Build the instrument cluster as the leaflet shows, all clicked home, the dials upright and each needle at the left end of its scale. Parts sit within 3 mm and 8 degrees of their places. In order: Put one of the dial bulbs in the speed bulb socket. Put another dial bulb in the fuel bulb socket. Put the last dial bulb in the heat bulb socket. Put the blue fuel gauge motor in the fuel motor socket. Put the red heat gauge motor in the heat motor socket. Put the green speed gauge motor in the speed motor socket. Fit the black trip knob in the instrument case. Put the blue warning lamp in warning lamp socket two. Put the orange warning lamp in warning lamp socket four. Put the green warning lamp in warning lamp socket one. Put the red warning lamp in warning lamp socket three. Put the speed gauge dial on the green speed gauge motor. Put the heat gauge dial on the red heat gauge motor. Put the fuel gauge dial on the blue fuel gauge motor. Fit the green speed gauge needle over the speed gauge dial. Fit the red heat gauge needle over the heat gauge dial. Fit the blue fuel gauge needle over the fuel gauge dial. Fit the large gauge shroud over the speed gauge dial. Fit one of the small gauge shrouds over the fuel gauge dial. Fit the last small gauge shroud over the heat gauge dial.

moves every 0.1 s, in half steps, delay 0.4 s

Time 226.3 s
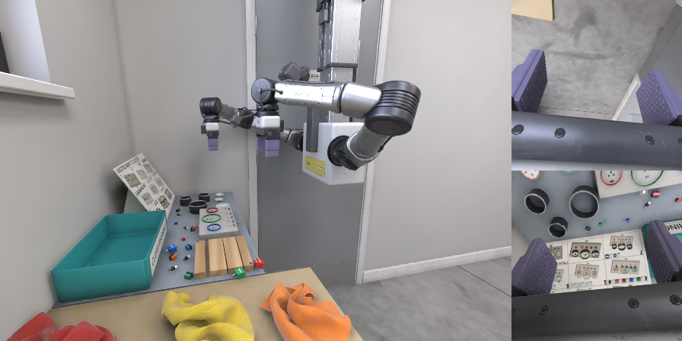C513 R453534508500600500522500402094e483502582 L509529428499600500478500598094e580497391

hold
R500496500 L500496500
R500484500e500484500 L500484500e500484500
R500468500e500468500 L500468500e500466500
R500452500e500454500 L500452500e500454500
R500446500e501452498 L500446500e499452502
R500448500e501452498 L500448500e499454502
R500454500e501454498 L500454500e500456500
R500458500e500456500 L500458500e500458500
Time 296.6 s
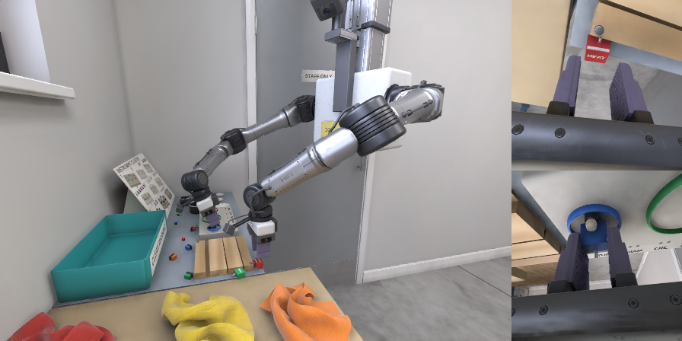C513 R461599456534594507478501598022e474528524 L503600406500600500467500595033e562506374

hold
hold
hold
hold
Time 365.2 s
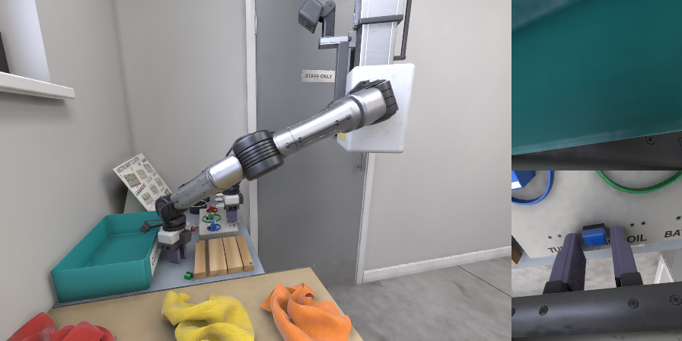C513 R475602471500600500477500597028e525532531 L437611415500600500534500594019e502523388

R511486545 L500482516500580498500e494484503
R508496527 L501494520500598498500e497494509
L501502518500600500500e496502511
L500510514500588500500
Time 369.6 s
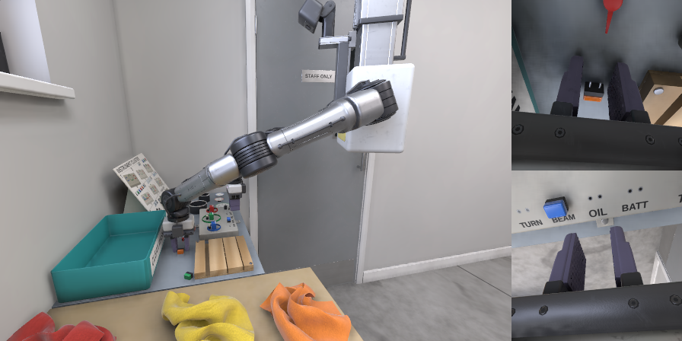C513 R477594480500600500477500597028e524528545 L435611430500600501599500517024e499525398

hold
L500492500
L500482500500498500500
L502468502502490500500
R500498498500502500500 L507460505506478497500
R497496494496512501500 L515462508513452494500e502474463
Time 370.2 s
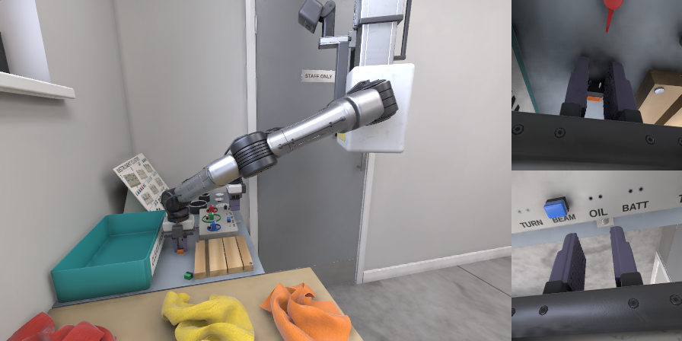C513 R477594480500600500477500597028e524528545 L435611430500600501599500517019e499525398

R492490487490526502500 L522470509519428489500e506480461
R486482476480548501500 L528480510522412485500e512490458
R480474465471570498500 L530482514523406480500e514498457
R477468457465584495500 L530482514522404474500e516500459
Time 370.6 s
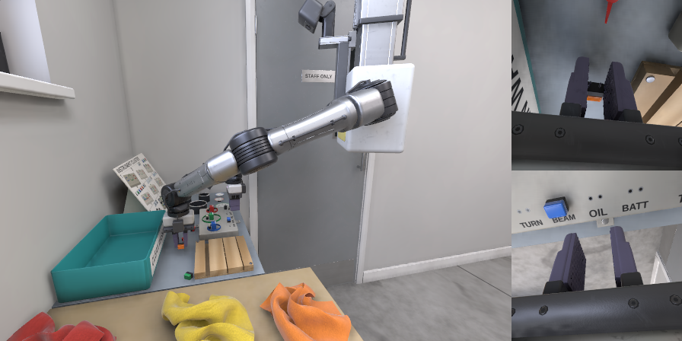C513 R477594480500600500479500598028e524529545 L436604431500600503596499528019e499520392

R475466453462588492500 L530482514521404468500e518500461
R475466453461588484500 L530482514521406464500e515500465
R475466453458588478500 L530482514518408461500
R475464453458586474500 L530480514518408457500
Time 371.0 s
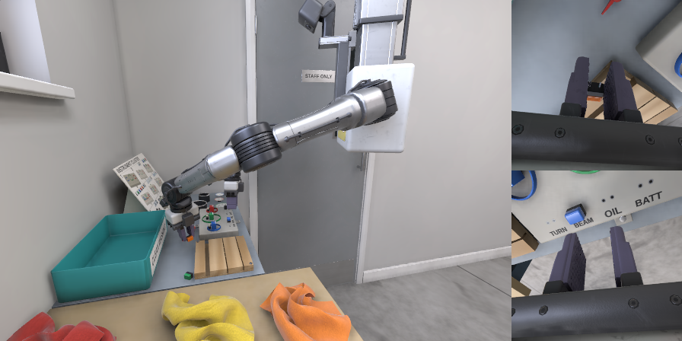C513 R474590475497599485517515597028e525531545 L441599433504598520561481577019e502518384

R475464455457582470500 L530480512517412453500
R475464455456580464500 L530482512516414447500
R475464455455576458500 L528482512516416443500e514498476
R475468455457568458500 L528480514513418439500
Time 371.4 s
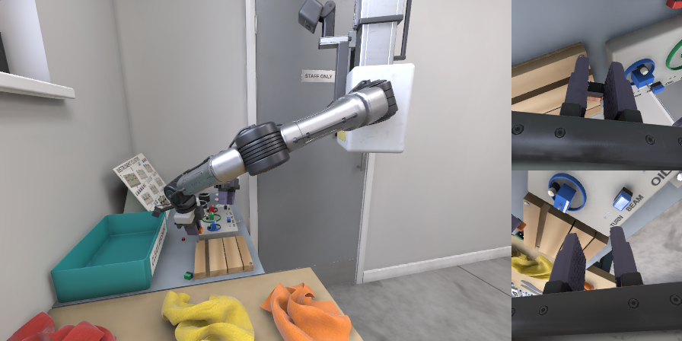C513 R469583465492592461572532561028e527536543 L447595436509592539494462592019e506518376

R479478457462556463500 L528478514511424438500
R484494462474538474500 L528478514509434442500
R489510469485520484500 L525478516509448450500
R492514477 L514482514505468469500
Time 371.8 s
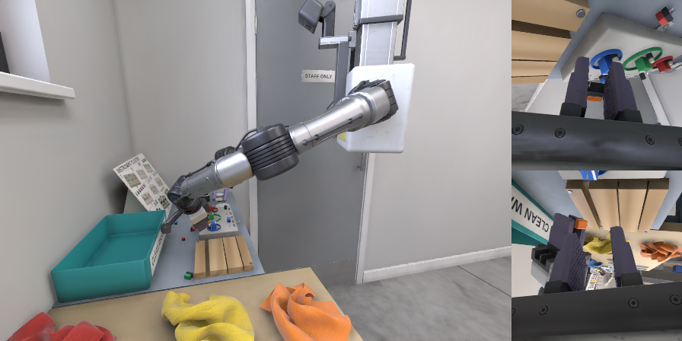C513 R464576457488581442597522510028e529539540 L453592438512583554437465569019e508519372

R496512484 L506486513504484485500
R499506494 L503492508
hold
hold
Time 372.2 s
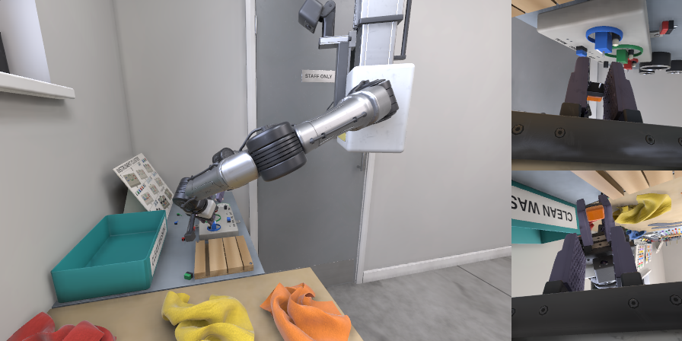C513 R461574449485571431598500479028e530542533 L458588441515573567404494528019e511518368

hold
R499508494
R498516490
R500518486
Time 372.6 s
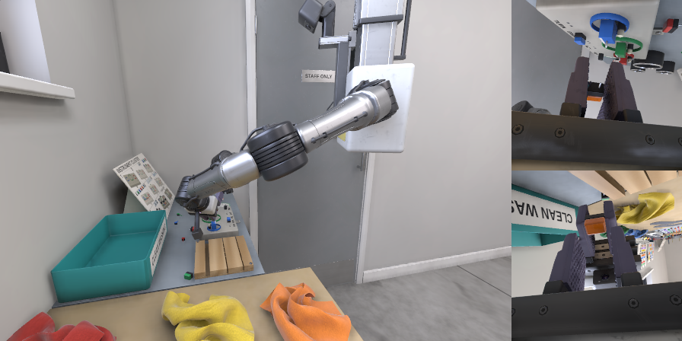C513 R460576447485571431598500479028e530542531 L459586443515571569402500521019e512518367

R498514488500502500471
R499508492
R500504498500500500500
R500500500
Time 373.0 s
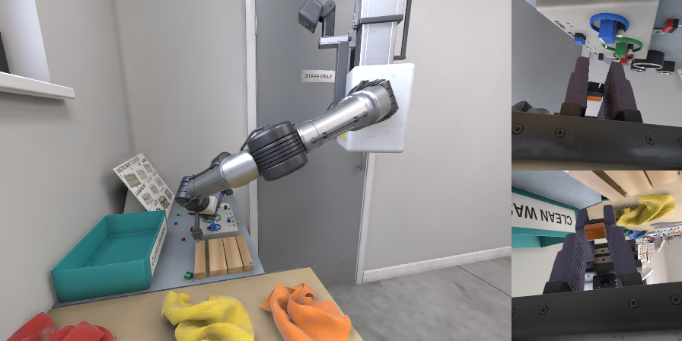C513 R460578446485571431598500479028e531542529 L459586443515571569402500522019e512518367

hold
hold
hold
hold
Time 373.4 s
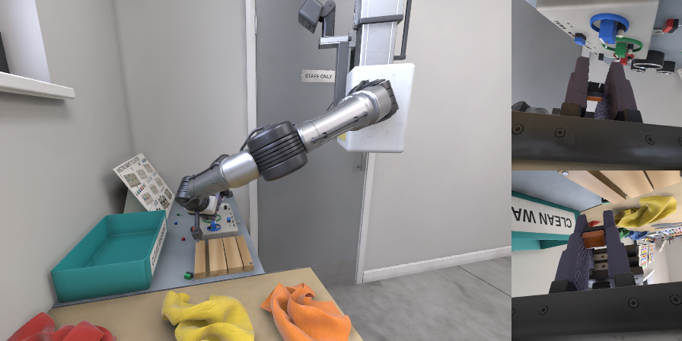C513 R460580444485571431598500478019e531542527 L459586443515571569402500522019e512518367

L500500500500500500510
hold
hold
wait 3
R501502508501504496500 L499498496
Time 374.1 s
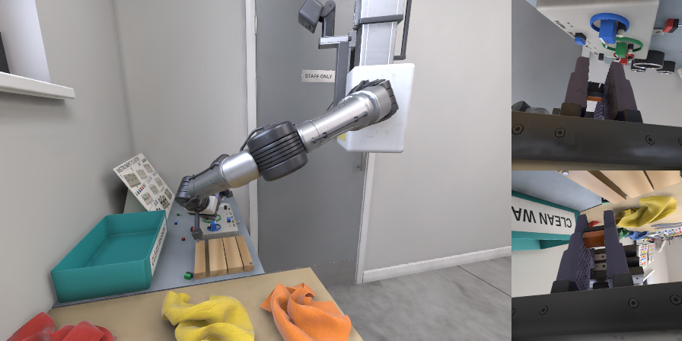C513 R460579444485571431598500478018e531542527 L459586443515571569402500522023e512518367

R501506520506510489500 L496496486
R505516544516524475500 L491496467496500501500
R507524570528540461500 L487498441488502504500e505478483
R510530592537554454500 L485508413473506510500e505468479
R511532601541564453500 L479524390456510517500e503462481
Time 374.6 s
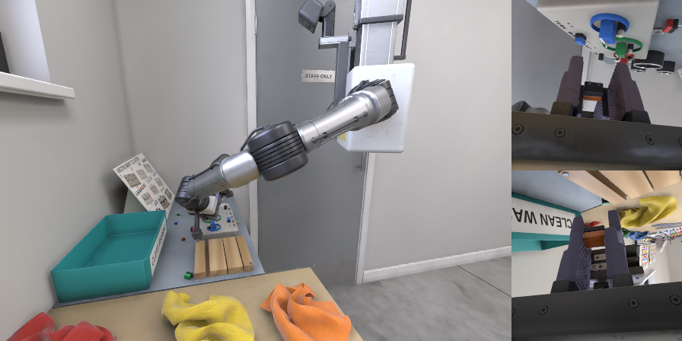C513 R460580446485573433597497475018e531542528 L459585442515571569402500522029e512517367

R514532607544572457500 L478538372439512522500
R515532611547576460500 L477544364429514523500
R514532603546572469500 L478544372430514521500
R510532592543564477500 L481544390440514517500
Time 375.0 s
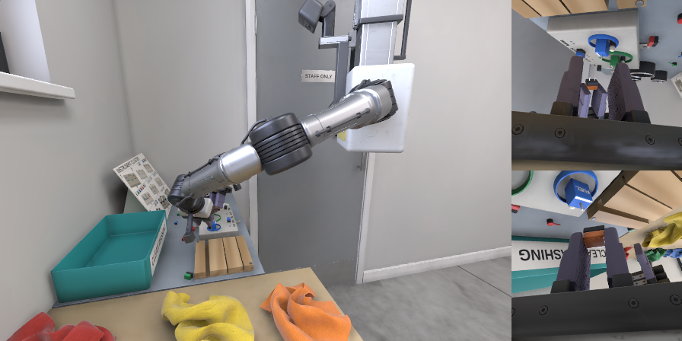C513 R461585460489587453583482447018e530541533 L457586429513580559403498524029e513514364

R508532568532548487500 L488538419455510511500e490492512
R506530542519528493500 L493528455475506506500
R503526518510512497500 L496516484
R501518504504504499500 L500508498496502501500
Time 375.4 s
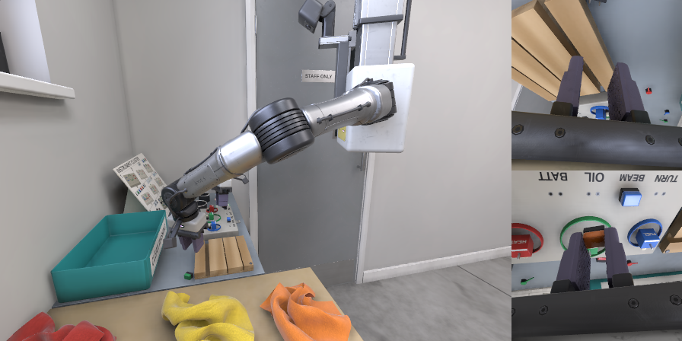C513 R464592484497600491536492407018e529539539 L452596400503599512407499536029e512507362

R500510500
R500506500
hold
hold
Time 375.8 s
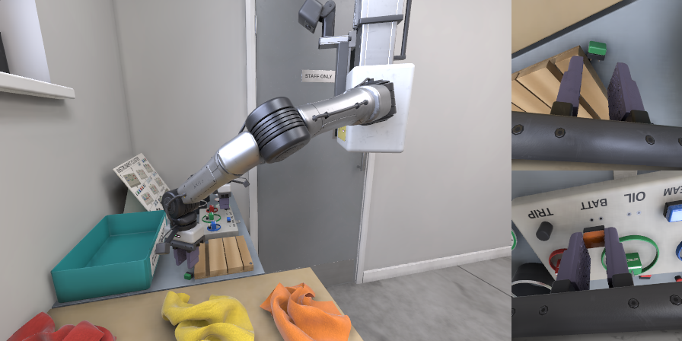C513 R465597489500600500523500403018e529540538 L451600394501600500408501538029e511507364

hold
hold
R500504500500502500500
R500508498
R502510498
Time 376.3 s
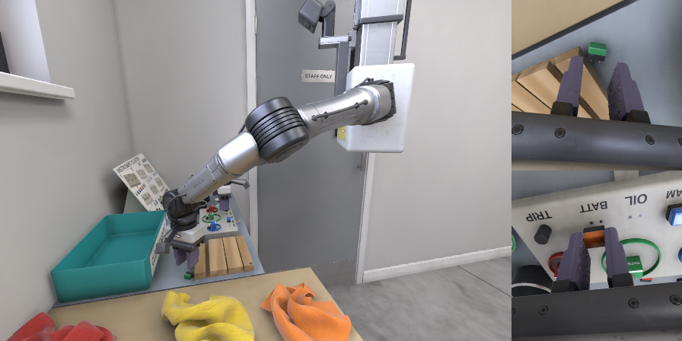C513 R465598489499600500523500403018e529540538 L451600394501600499408501539029e511507364

R500512500
R500512502
R500512500
R502514500
R504516499
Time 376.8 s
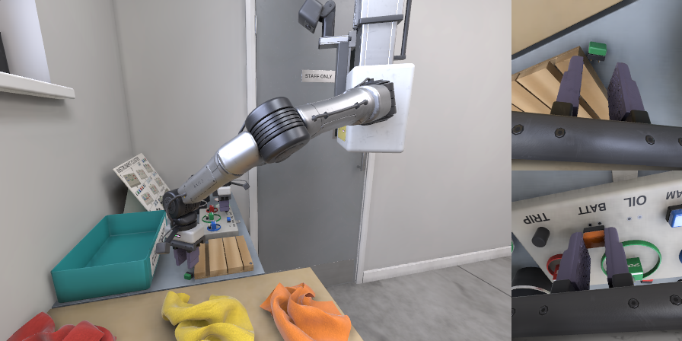C513 R465599489499600500522501403018e530541537 L451600394501600499408501539029e511507364

R504520501
R506522501
R509526503
R510526502
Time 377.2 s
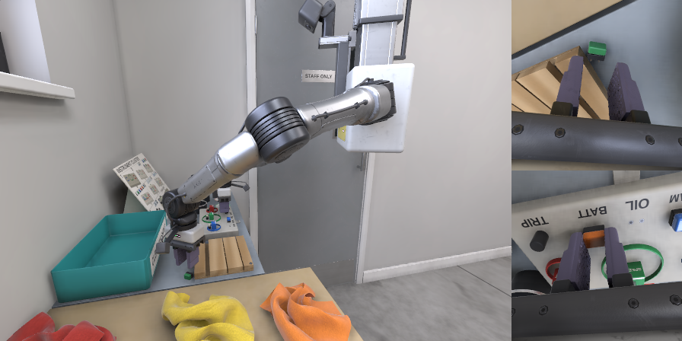C513 R465601489500600500522501403018e530541537 L451600394501600499408501539029e511507364

R510528502
R513534504
R515538504
R504502499
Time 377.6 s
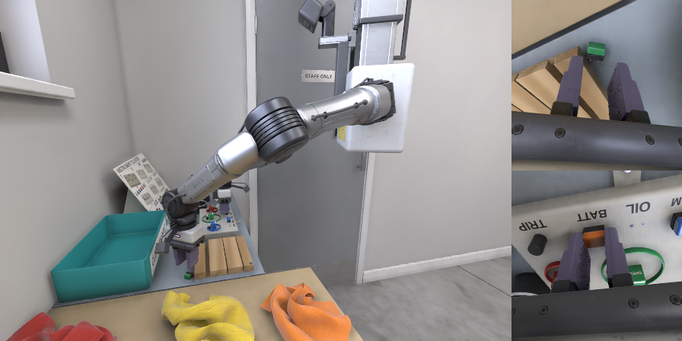C513 R465602489499600500522500403018e530542537 L451600394501600499408501539029e511507364

hold
R504500497500500500500
hold
hold
